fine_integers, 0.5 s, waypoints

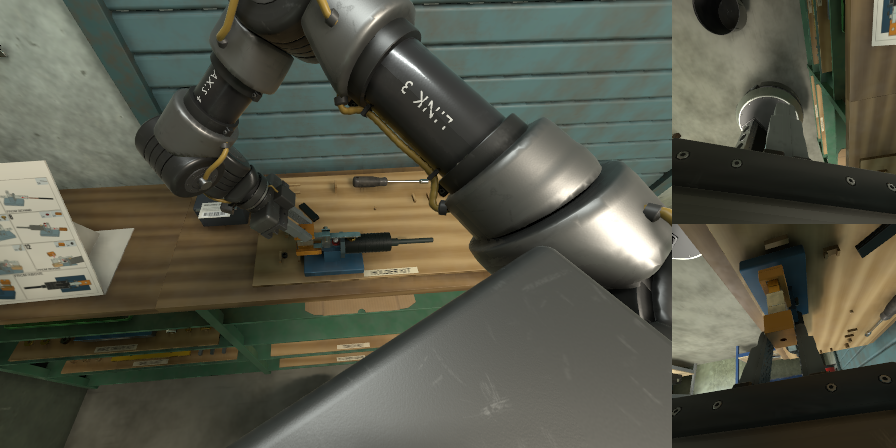R 447 -153 137, -25 -52 -82, 90 -44 0, 26. L 430 358 192, 0 0 -100, 63 -78 0, 0. Base. Head -30 52. Camera 116 -37 593, 53 -31 -79, -50 -87 0
44661,-15328,13711,23081,14385,-7356,2643,42955,35782,19245,29603,10428,-11,0,0,0,0,-5227,9052

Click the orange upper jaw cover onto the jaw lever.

44656,-15283,13269,23077,14395,-7347,41,42930,35781,19256,29603,10427,-7,43,-1,0,0,-5219,9049
